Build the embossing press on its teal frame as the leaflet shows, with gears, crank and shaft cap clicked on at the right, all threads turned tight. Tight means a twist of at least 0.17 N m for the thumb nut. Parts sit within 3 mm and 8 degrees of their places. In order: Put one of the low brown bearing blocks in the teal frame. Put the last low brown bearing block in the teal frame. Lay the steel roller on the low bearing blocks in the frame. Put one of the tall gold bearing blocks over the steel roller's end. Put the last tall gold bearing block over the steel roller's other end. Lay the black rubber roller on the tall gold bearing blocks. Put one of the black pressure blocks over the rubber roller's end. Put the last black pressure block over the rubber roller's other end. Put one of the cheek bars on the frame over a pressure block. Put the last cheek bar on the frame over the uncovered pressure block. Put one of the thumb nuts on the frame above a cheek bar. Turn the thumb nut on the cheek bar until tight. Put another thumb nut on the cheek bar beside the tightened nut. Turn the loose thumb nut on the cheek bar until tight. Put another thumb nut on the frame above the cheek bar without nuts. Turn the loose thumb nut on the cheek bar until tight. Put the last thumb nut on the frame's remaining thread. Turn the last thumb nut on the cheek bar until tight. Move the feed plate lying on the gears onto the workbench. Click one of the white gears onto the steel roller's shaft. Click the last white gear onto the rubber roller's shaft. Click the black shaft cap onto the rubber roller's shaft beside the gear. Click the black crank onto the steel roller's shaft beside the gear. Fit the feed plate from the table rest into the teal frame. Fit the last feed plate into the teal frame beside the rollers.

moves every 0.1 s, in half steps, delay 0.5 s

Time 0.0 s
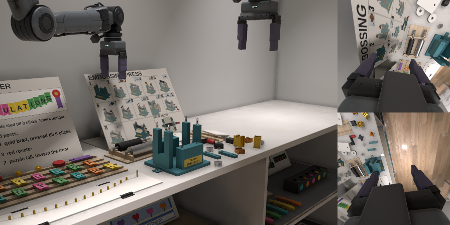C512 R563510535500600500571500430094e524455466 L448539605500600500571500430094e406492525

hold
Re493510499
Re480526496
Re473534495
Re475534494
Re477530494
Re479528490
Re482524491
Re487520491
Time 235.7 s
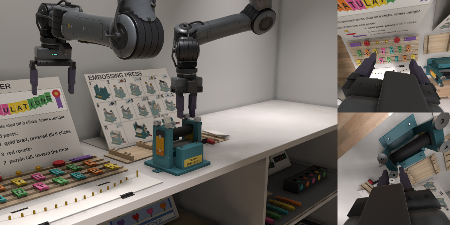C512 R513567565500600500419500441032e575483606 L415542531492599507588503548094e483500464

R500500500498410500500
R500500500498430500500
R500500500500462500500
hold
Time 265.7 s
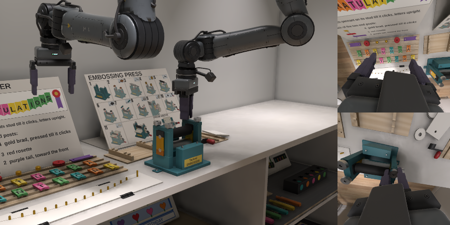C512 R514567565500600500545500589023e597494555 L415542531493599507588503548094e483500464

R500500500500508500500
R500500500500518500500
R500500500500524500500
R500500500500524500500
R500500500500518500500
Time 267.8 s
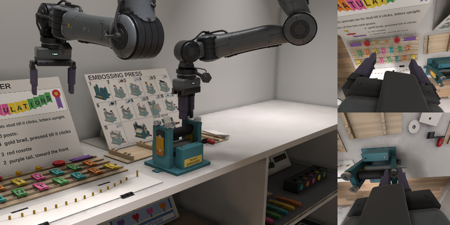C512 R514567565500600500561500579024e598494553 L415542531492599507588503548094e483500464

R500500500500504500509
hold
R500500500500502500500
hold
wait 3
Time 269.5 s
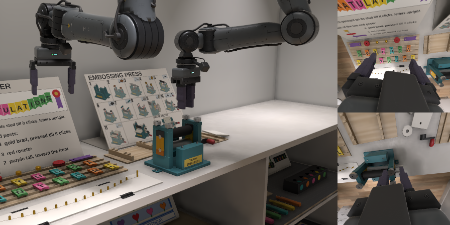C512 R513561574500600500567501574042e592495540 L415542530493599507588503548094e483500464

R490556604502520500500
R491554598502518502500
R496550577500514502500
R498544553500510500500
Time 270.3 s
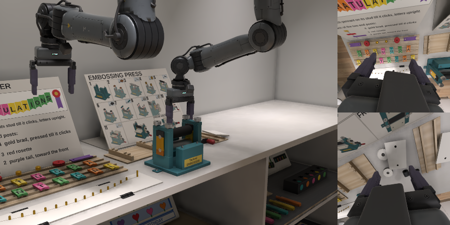C512 R509585617499600500585500553082e575499567 L415542531492599507588503548094e483500464

R500500500
hold
hold
hold
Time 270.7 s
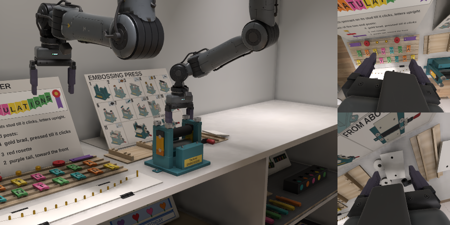C512 R509590620499600501586500551082e573499571 L415542531492599507588503548094e483500464

R500510500
R500522500
R500530500
R500534500502500500500
R500528500
R500518500
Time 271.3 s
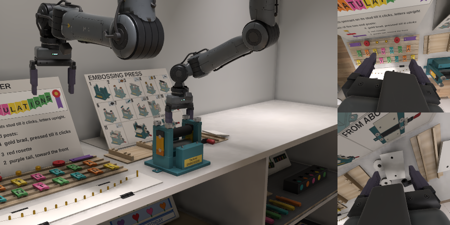C512 R509591620499600501586500551082e573499571 L415542531492599507588503548094e483500464

R500508500
hold
hold
R500500500500500500460
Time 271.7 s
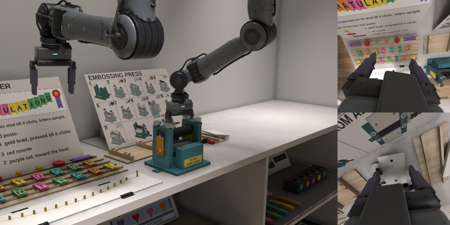C512 R509598620500600502586500551082e571498574 L415542531492599507588503548094e483500464

R500500502500500500460
R500500500500500500460
hold
R500500500
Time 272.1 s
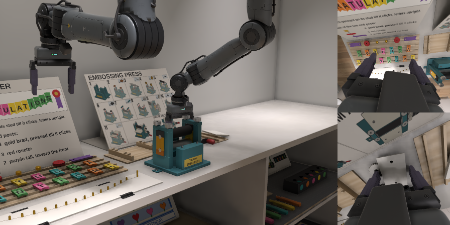C512 R509599620499600502586500551082e571498574 L415542531492599507588503548094e483500464

R500500500500500500460
R500500500500500500490
R500500500500500500490
R500500500500500500490
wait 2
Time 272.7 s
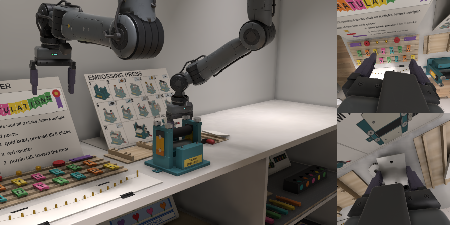C512 R509599620499600502586500551067e571498574 L415542531492599507588503548094e483500464

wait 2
R500480500
R505462495500504500500
R526456481498514500500
R550460463498526500500
R577480448500538500500
R596500437500548500500
R601510430498554500500e571482414
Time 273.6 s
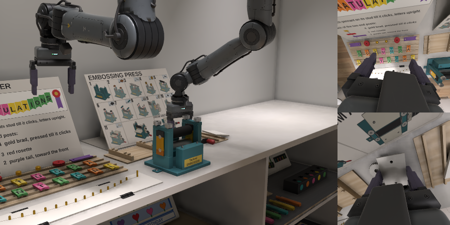C512 R509596620499600502586500550067e573498572 L415542531492599507588503548094e483500464

R601510430498554500500e565474415
R599510431500552500500
R592516434500548500500
R568532452500534498500
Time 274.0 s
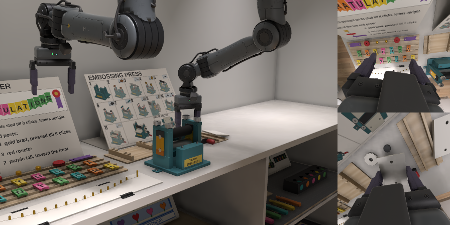C512 R522589611499600501596500529067e586498555 L415542531493599507588503548094e483500464

R542546473500520498500
R518540489500510500500
R505526497
R500512500
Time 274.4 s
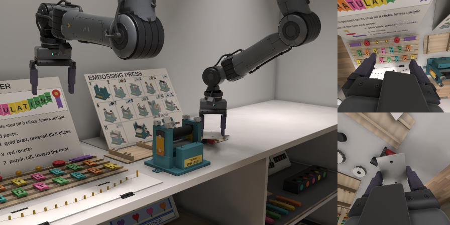C512 R544592596499600500599501488067e598492536 L415542531493599507588503548094e483500464

hold
hold
R498504500
R498506500
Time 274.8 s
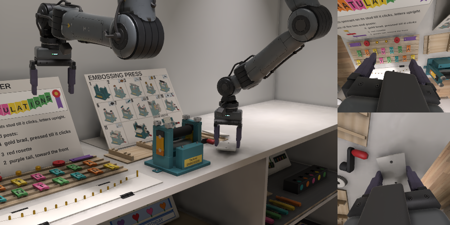C512 R553600590500600500597500474067e599491535 L415542531493599507588503548094e483500464

hold
R500502500
hold
hold
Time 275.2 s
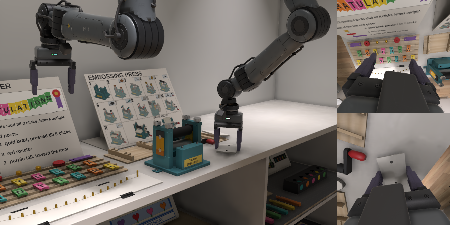C512 R552601590500600500597500475067e599491535 L415542531492599507588503548094e483500464

R500500500500500500510
hold
hold
hold
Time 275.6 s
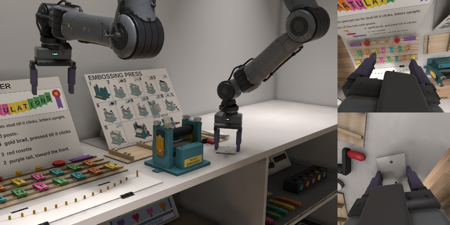C512 R552602590500600501597500475067e598492536 L415542531492599507588503548094e483500464

hold
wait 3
R500484500
R496470501500494498480
R483472505502470492500
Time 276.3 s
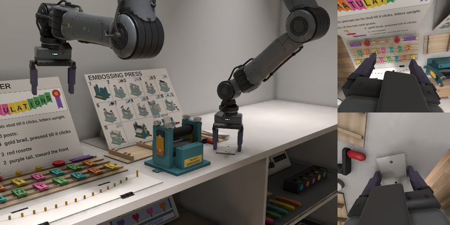C512 R552602590500600501597500475077e598492536 L415542531492599507588503548094e483500464

R466480510502446488500
R452486515503430484500
R446488514501420482500
R446488514498416479500
R448488515496418477500
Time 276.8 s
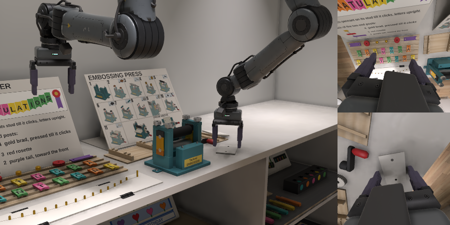C512 R550597590503600501599498485077e601491537 L415542531493599507588503548094e483500464

R446490514493418474500
R446490514491420474500
R446488514488422475500
R447488512485424473500
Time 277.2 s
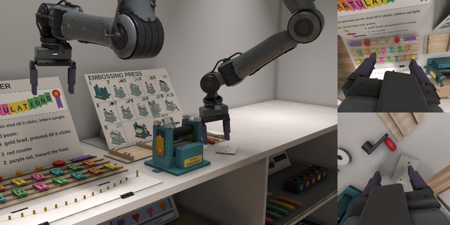C512 R539594594514599507589484543076e601493557 L415542531492599507588503548094e483500464

R447488512483426470500
R447488512481428470500
R451488513479430470500
R451490511479434472500
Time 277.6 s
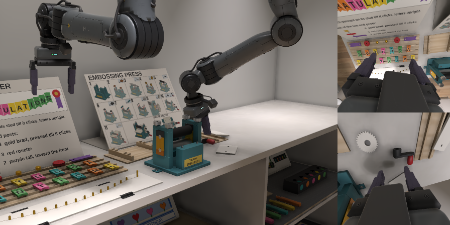C512 R528592597527595515543475587057e589495573 L415542531492599507588503548094e483500464

R459498511482446476500
R472508507485462481500
R487514504492482490500
R496514499
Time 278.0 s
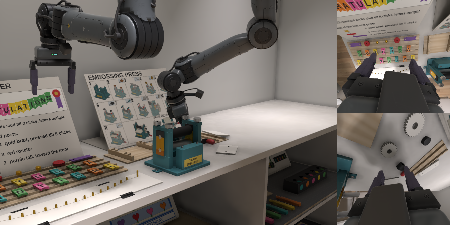C512 R516589600539590520483485597057e571497579 L415542531492599507588503548094e483500464

R500508498500500500500
hold
hold
R502502500
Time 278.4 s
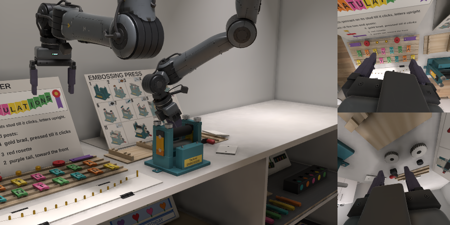C512 R509590602544587523453500589057e557495582 L415542531492599507588503548094e483500464

R502502500
hold
hold
R500510500
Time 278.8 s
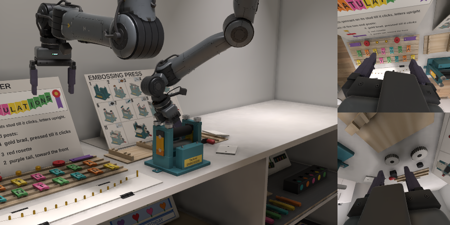C512 R509591601544586523453500588057e556495582 L415542531492599507588503548094e483500464

R502520498
R502530498
R502534500
R500528502
R500518500
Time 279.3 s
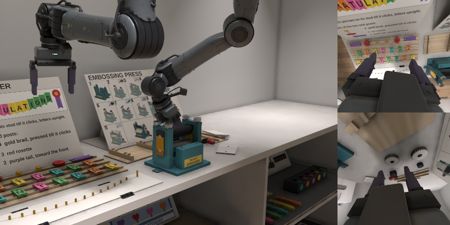C512 R510592602544587523453500589057e556495583 L415542531492599507588503548094e483500464

R500508500
hold
hold
R500500498500500500460
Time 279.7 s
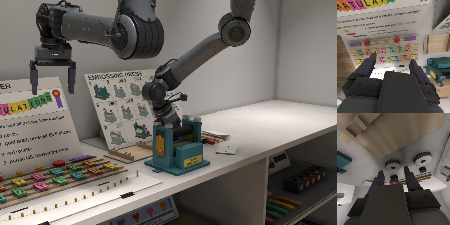C512 R510598601545586523454500589057e551494583 L415542531492599507588503548094e483500464

R500500498500500500460
R500500500500500500460
hold
R500500500500500500460
R500500500500500500490
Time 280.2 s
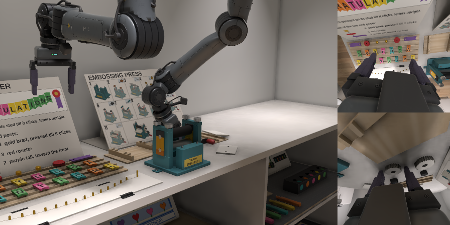C512 R510600601544587523453500588057e551494583 L415542531492599507588503548094e483500464

R500500500500500500490
R500500500500500500490
hold
hold
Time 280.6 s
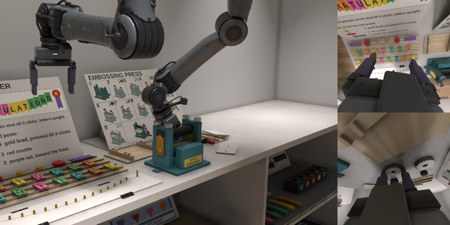C512 R510600601544587523453500588040e551494583 L415542531492599507588503548094e483500464

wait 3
R505488497498500502500
R512476492495498505500
R535476478483492513500e585508504
R559478460471486523500e622504499
R579476450463480532500e651490498
R586472443460478539500
R587468439460478541500
R581470440459478543500
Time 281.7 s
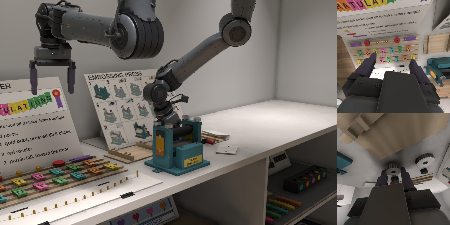C512 R512597600541589521452502588040e561495584 L415542531493599507588503548094e483500464

R547482456460486547500
R513494476460496549500
R494502487460500549500
R492504490460502547500
